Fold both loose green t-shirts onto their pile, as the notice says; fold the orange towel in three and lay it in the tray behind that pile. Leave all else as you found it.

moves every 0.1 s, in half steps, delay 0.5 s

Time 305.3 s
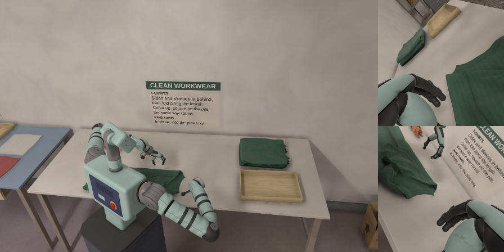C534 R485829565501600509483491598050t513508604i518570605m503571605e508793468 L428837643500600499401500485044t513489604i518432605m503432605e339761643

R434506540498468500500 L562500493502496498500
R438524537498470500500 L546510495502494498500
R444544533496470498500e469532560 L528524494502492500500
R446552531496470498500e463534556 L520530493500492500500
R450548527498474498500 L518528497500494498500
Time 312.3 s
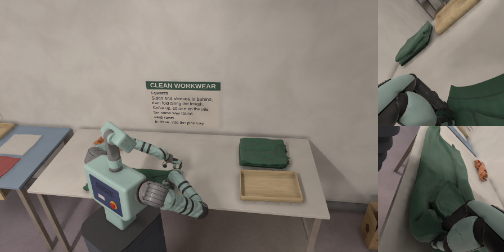C534 R444851591506600499425505566000t511535604i518542605m502543606e496812515 L461851640506600499404506472000t513474604i517465603m504464604e368780639

hold
hold
hold
hold
hold
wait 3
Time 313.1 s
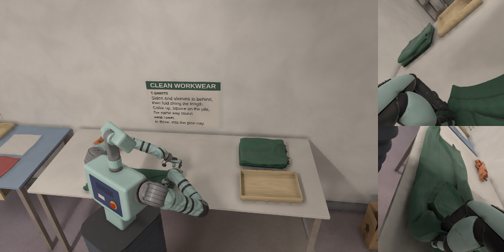C534 R444850592507600499425506566000t511536604i518542605m502543607e497811517 L460850640507600499404507472000t513474604i517465603m504464604e367779639

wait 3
R492480498500500496500e497496512 L490476499500500496500
R486460499498500492500e501488526 L480454501498500492500
R484454501499500490500 L476446501499500490500
R482454501499500490500 L476446501499500490500
R484454501499500490500m503483489 L478446503497500490500
R486456501499500490500 L480448501497500490500
R486456499497500490500 L480448501499500490500
R482454499497498490500 L478446501499500490500
R480456501499500488500 L472448502499500488500e460468504
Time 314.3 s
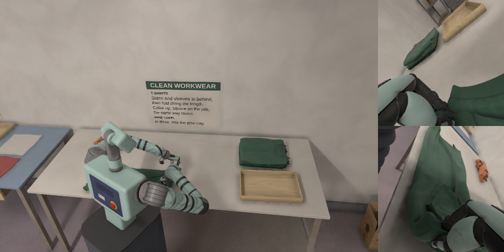C534 R442843592512599498425510566000t511536604i518542605m502543607e497809521 L457842641512599499405511472000t513474604i517465603m504464604e360776641

R478460503499500486500 L466450504497500488500e452468501
R476460503497500486500 L462450504497500488500
R474460501497500488500 L462450504497500486500
R474460501499500488500 L462450502497500486500
R476460501499500488500e480458545 L462450502497502488500i496521485
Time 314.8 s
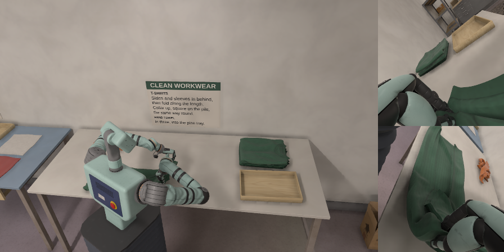C534 R437830593523597496427520565000t511536604i518542605m502543607e498798535 L451826642523597497406521472000t513474604i517465603m504464604e347767643

R476460501497500488500e478454545 L464450504499502488500
R478462501497500488500e478452541 L466454502499500488500
R488476499498500492500 L480472499498500492500
R496490498 L494490498
hold
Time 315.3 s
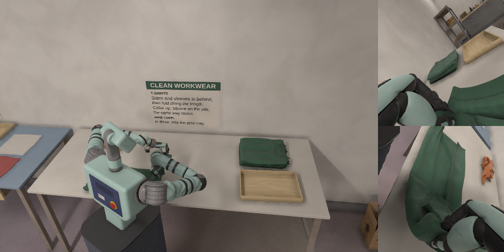C534 R431820594535593495430530565000t511536604i518542605m502543607e494786549 L441813643535593494410532471000t513474603i517466603m504464604e332760641

hold
hold
hold
L498496496
R500496496
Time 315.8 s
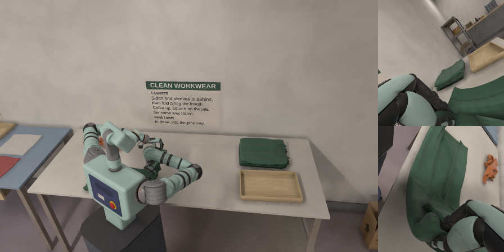C534 R427814594542590493433536564000t511536604i518542605m502543607e491779554 L435806644542591493412538471000t513474603i517466603m504464604e326756639

hold
hold
hold
hold
B499502500
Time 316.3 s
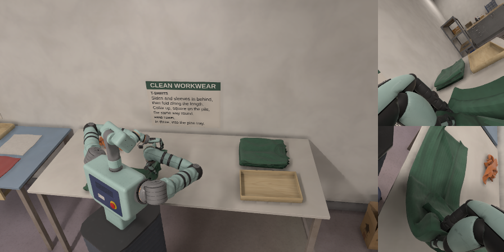C534 R427814594542591493432536564000t511536604i518542605m502543607e491779554 L435806644542591493412538471000t513474603i517466603m504464604e325756639

B495508500
B490517499
B486527499
B481535499
R490498501500500498500 B477542498
B474548498
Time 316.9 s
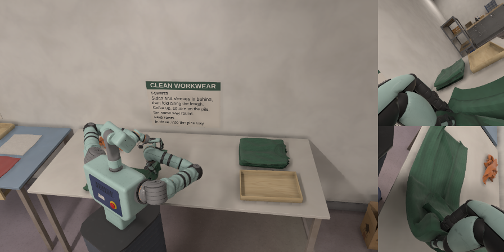C534 R427814594541591493432536564000t511536604i518542605m502543607e491779554 L435806644541591493412538471000t513474603i517466603m504464604e325756639

B471553498
B469556498
R498496498 B468558498
B468558498
B469557498
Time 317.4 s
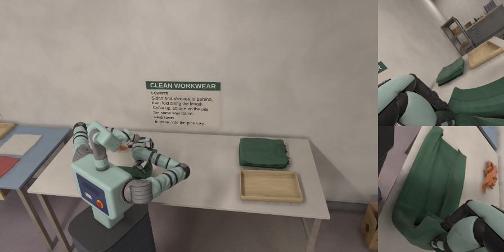C534 R404814597542591493433536565000t511536604i518542605m502543607e467779557 L412806647542591493412538472000t513474603i517466603m504464604e301756643

B470555498
B472551499
B476545499
B479538499
B483531499
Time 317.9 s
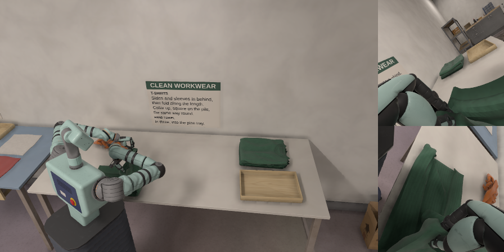C534 R368814603542590493433536565000t511536604i518542605m502543607e432779562 L377806653542591493412538472000t513474603i517466603m504464604e267756649

B488522499
B493513499
hold
hold
hold
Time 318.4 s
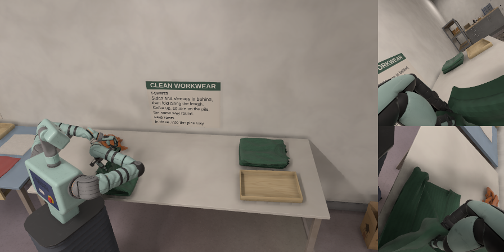C534 R342814607542590492434536565000t511536604i518542605m502543607e406779565 L351806657542591492412538473000t513474603i517466603m504464604e242757654

hold
hold
hold
hold
hold
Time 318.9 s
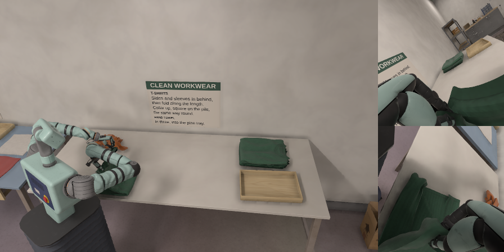C534 R340814607541591492434536566000t511536604i518542605m502543607e402779566 L349806657541591492412538473000t513474603i517466603m504464604e238757654

hold
hold
hold
R486510499498500494500 L482514501498500494500
R476522503499500488500 L464532504499498488500
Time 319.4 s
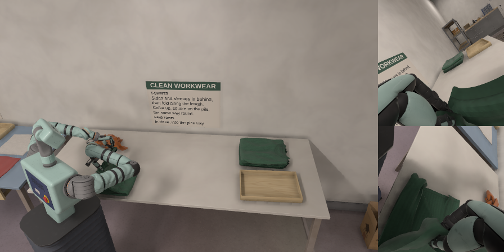C534 R339814607542590492434536566000t511536604i518542605m502543607e402779566 L348806657542591492412538473000t513474603i517466603m504464604e238756654

R472526504499498486500 L458538506499498484500
R472526502499498484500 L458538506499500484500
R472528502499500486500 L460538506497500486500
R474528503499500486500 L462538504497498486500
R476526501497498486500 L462538504499498486500
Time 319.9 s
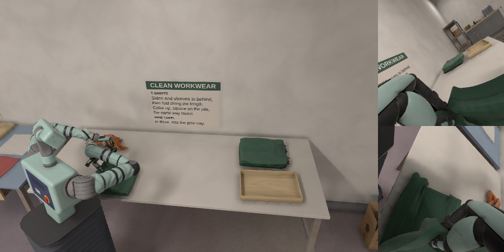C534 R337817608546589492435540565000t511536604i518542605m502543607e399779569 L345810658545589492414542472000t513474603i517466603m504464604e234760653

R474526501497498486500 L462538506499498486500
R476528503499500488500e459514514 L468538504499500486500
R478530501501500490500 L472538502499500488500
R480530501499498490500 L476538501499500490500
R482530501499498490500e463500512 L478538501499500490500
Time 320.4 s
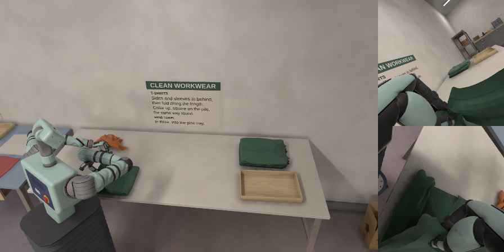C534 R330825609558581490441550563000t511536604i518542606m502543607e388778575 L334821660558581491421553470000t513474603i517466602m504464604e223772645

R482530499501500490500e463488514 L478538501499500490500
R482530501501500490500e461496512 L476538501499498490500
R482530501499500490500 L476538501499498490500
R480530501499500490500 L476540503499500490500
R480530501499500490500 L478538501499500488500
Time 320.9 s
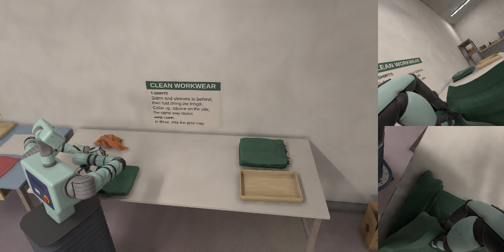C534 R324833610566574489446557562000t511536604i518542606m502543607e379781578 L326831662566575489426561469000t513474603i517466602m504464604e219780641

R484528499499500490500e462528494 L478536501499500490500
R490514497 L486520499
L496504498
hold
hold
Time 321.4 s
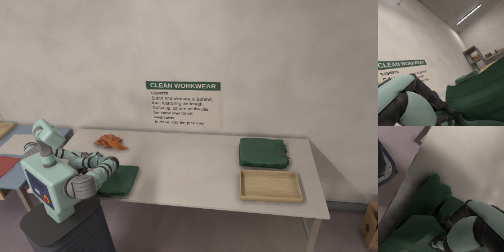C534 R319843611574566488453564561000t511536604i518542606m502543607e366782581 L319843663574566488434568468000t513474603i517466602m504464604e218790636

R500498498
hold
L500496498
L502496500500500498500
hold
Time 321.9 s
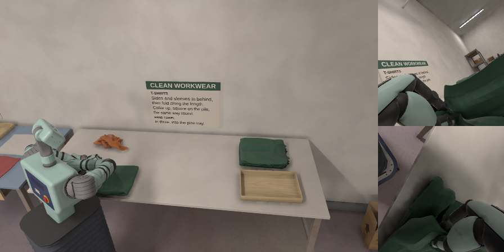C534 R318845611576564488455565561000t511536604i518542606m502543607e363785580 L318846663575565488435569468000t513474603i517466602m504464604e218791635

hold
hold
hold
hold
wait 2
Rt507534478i496476486m502486491 Lt504466483i497516489m501508494
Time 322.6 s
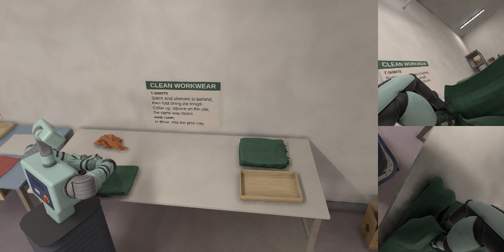C534 R317845611576564488455565561000t511536604i518542606m502543607e363785580 L318846663576564488436570468000t513474603i517466602m504464604e219792635

Rt504514493i498494496m501500497 Lt502483493i500498499m500493499
Rt502487500i500515500m501512498 Lt500505500i501477503m500480501
Rt502476501i500521500m500521499 Lt500514501i501471503m500473501
Rt503472501i500523499m501520499 Lt499519502i499474501m500476500
Rt501482500i500514499m500513500 Lt499513501i499484500m500486500
Rt500494500i500505500 Lt500504500i500494500m500495500
Rm500501500 Li500499500
Rm500499500
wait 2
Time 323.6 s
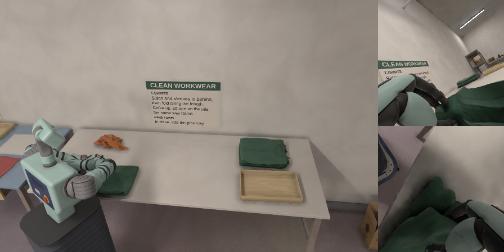C534 R317845611576564488455565561036t513515605i518564605m503564605e363785580 L318846663576564488436570468036t513486605i518437605m503436605e219792635

hold
hold
hold
L500496496
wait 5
B498503499
B493512497
B486524494
B480535492
B475544490
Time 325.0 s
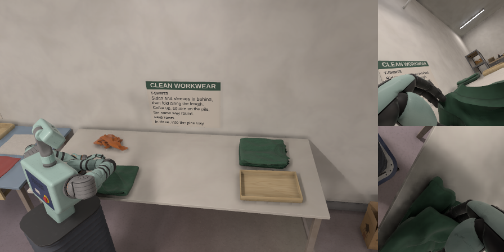C534 R317845611576564488455565561041t513512605i518566606m503565605e363785580 L318846663576564488436570468040t513487604i517434605m503434605e219792635

B472549488
B471550488
B472548489
B476542490
B482533492
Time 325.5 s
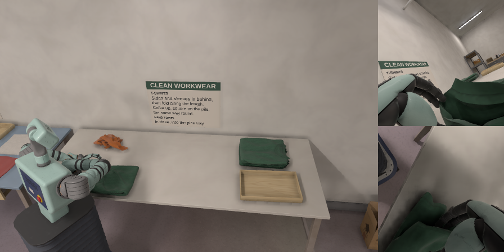C534 R303845613575564486456565562041t513512605i518566606m503565605e347785581 L305846665575564486435570469040t513487604i517434605m503434605e204792640

B488521495
B494509498
hold
hold
L500498498
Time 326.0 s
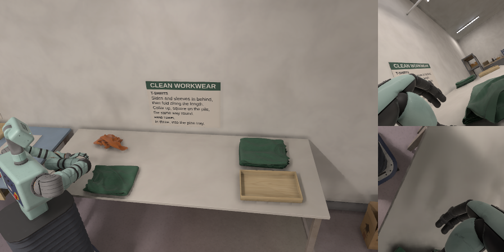C534 R277845618575564483459565564041t513512605i518566606m503565605e322785584 L281846670575564483434570472040t513487604i517434605m503434605e181792648

hold
hold
hold
hold
hold
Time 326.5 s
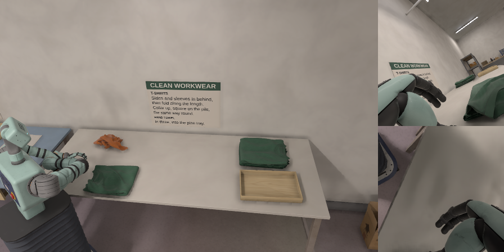C534 R277845618574565483459565564041t513512605i518566606m503565605e320785584 L281846669575564483434569472040t513487604i517434605m503434605e179792649

B497503495
B490512481
B481523464
B476529456
L488496499 B478526459
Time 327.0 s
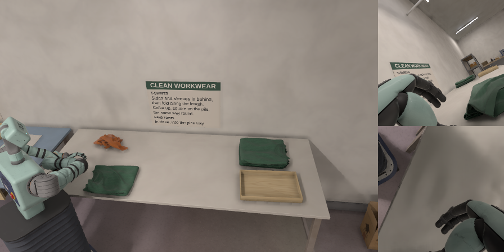C534 R276845618575564483459565564041t513512605i518566606m503565605e319785584 L280846670575564483434570472040t513487604i517434605m503434605e179792649

B486517473
hold
hold
hold
hold
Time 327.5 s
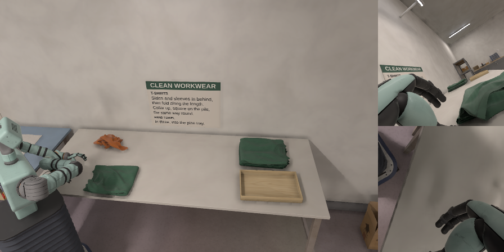C534 R269845616572564474467565568041t513512605i518566606m503565605e309785577 L279846667573564474431570480040t513487604i517434605m503434605e177792658

hold
hold
hold
hold
hold
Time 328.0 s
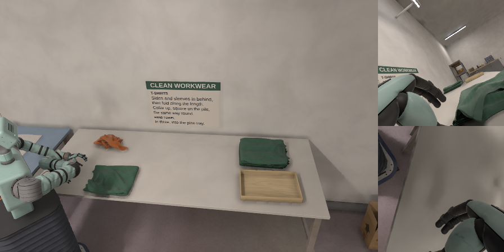C534 R271845616571565472468565569041t513512605i518566606m503565605e308785576 L282846666571564472430569482040t513487604i517434605m503434605e178792660

hold
R508488496507504512500t500495500i500505500m500506500 L504492496504504502500t500505500i500495500m500495500
R518480495515508523500t500490500i500510500m500511500 L508486498508508506500t500510500i500490500m500491500
R527478491517510527500t500487500i500513500m500513500e568496472 L512484497508510508500m500491500
R529478492516510529500e566496468 L514486497508510508500
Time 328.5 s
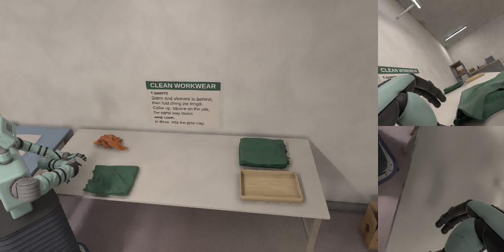C534 R270845616571564472468565569041t513512605i518566606m503565605e308785576 L281846667572564473431570482040t513487604i517434605m503434605e178792660

R526478493514510529500m500505500 L514486497510510509500
R524478493514510529500 L512486497510510509500
R524478493517510527500 L510486497510510509500
R527480491517510527500 L510484497508510508500
R527480491514510529500 L512486497508510508500
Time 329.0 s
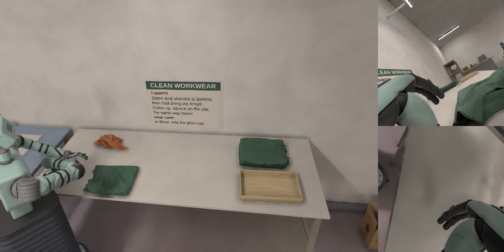C534 R274842615555580477462549578065t513501605i518578606m503578605e322784570 L283844666566569472426567490059t513496604i517425605m503425605e181787663

R527480491514510529500 L514486497510510509500
R527480491517510527500 L514486497510510509500
R526482493517510527500 L512486497508510508500
R524482493516510529500 L512484497508510508500
R525484491517510527500 L512486497510510509500
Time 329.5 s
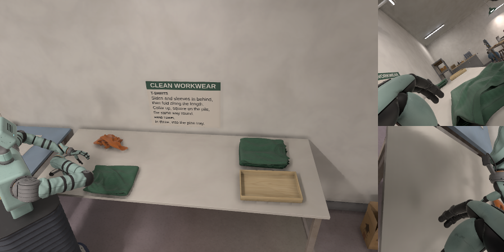C534 R280837614529595486459526587068t513499605i518580606m503580605e337789556 L286841666558577472421561503060t513497604i517425605m503424605e185781667

R523492491515520517500 L514490497508510508500
R518500495512530505500 L516494495507506510500
R518504495512534501500 L518496495507506510500
R516506495512534499500 L518494495508506508500
R516506495512534499500 L520494493508506508500
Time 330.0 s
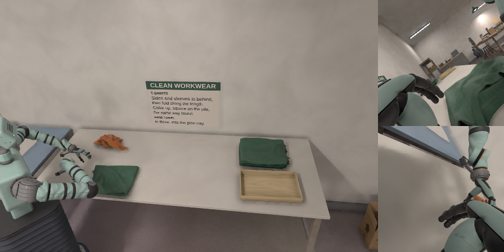C534 R286833613505600498463504593068t513499605i518580606m503580605e344794542 L290839666550582473417554514060t513497604i517425605m503424605e190775670

R516506495512534499500 L520496493507506510500
R518506493512534499500 L520496493507504510500
R518506493512532499500 L518496495508504508500
R516506495512534499500 L518496493508506508500
R516506495512534499500 L518494493507506510500
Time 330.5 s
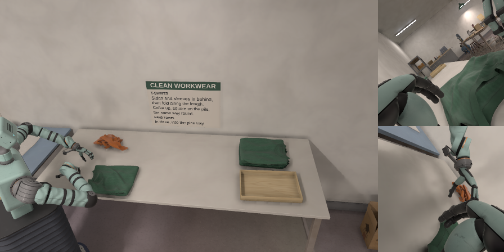C534 R292834613501599510494490599068t513499605i518580606m503580605e342804531 L295838665540589476414545524060t513497604i517425605m503424605e199769673

R518506495512534499500 L520494495507506510500
R516504495510534499500 L520496495508506508500
R510504497504534500500 L518498493508506508500
R506504500498536504500 L516500493508508508500
R504504500496536506500e441530519 L514500495510508509500
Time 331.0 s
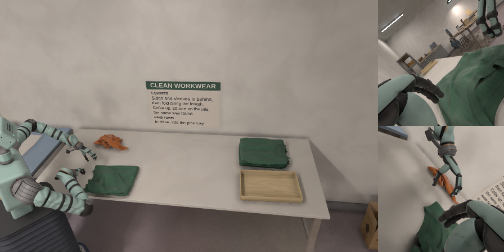C534 R297836612507598520526479594068t513499605i518580606m503580605e334814525 L300838664530593480412535531060t513497604i517425605m503424605e208764675

R504504500494536504500e451522523 L516500495510508509500
R504504500494536504500 L516500495510508509500
R504504498494536506500 L516500495508508508500
R504504498494536506500e437516523 L516500493508508508500
R504504500494536504500 L514500493510508509500
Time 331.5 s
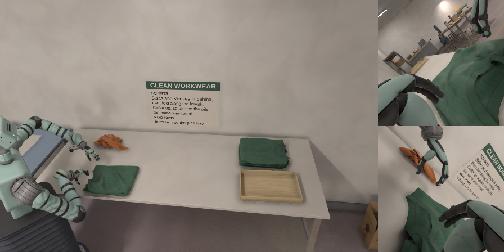C534 R300838612511598519556478580068t513499605i518580606m503580605e321824525 L305839664522597485412526539060t513497604i517425605m503424605e218759674

R504504500494536504500e444506527 L514500495510508509500
R504504498494534506500e461500526 L516500495508508508500
R502500498498520504500
R500498498500506500500
L500496496502500500500
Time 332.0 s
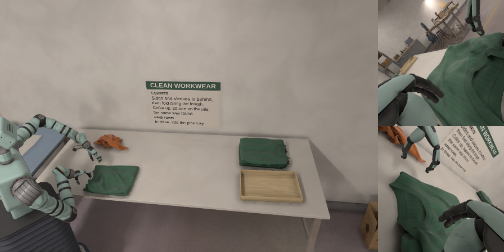C534 R302840613511599509581486557068t513499605i518580606m503580605e304829531 L309840663513599492413515548060t513497604i517425605m503424605e228755673

hold
R500496498
hold
hold
hold
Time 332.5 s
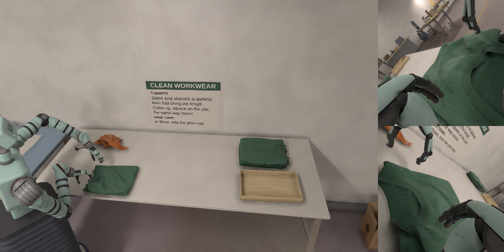C534 R302841613509599504589490544068t513499605i518580606m503580605e298829534 L311841663509599495415510551060t513497604i517425605m503424605e233753672

R500496498
hold
R500498498
R500498498
hold
R500504498e512496501 L500504498
R500520498e528494500 L500518498
R502530498e532494496 L500528498
R502534496e524496495 L500534498
R502532498e518496495 L500532498
R500532498e514498495 L500532498
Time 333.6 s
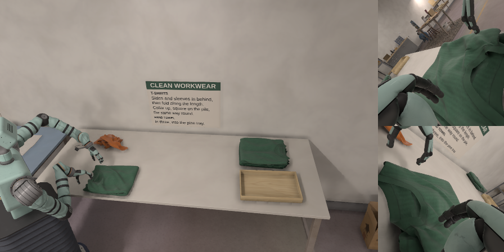C534 R303841613509599505589490544068t513499605i518580606m503580605e299828535 L311841663509599495415510551060t513497604i517425605m503424605e233754672

R500532496e514498497 L498530498
R500532496e514498497 L498532496
R500526498e510496499 L500528498
R502518498e508496500 L500518498
R500512498 L500510498
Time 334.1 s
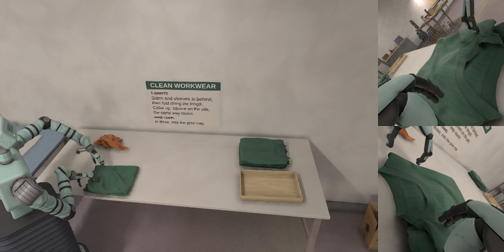C534 R303849613510599504589490544068t513499605i518580606m503580605e305828533 L311849663509599495415510551060t513497604i517425605m503424605e234760671

R500512498 L500510498
R500508498 L500508498
Ri499499500
hold
R500504498
